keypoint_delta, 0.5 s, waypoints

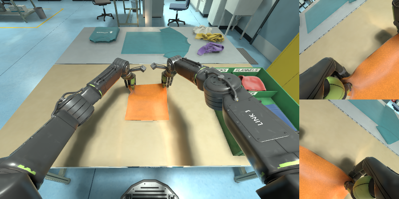R 91 564 579, -6 97 -22, -5 22 97, 0, tips 16 48 121, 20 59 126, 4 54 124, -13 50 122, -27 53 109. L -101 569 564, 7 97 -22, -5 -22 -97, 0, tips 11 -49 121, 19 -57 125, 2 -58 125, -13 -51 122, -28 -54 109. Base. Head 0 50. Camera 1438, 0 77 64, 100 0 0

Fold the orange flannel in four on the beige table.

R499501501501500501501499502t504526485i500476490m501492496r500500500l500500500 L500500501500500500500500500t508474485i501520491m502511496r500500500l500500500 B500500500
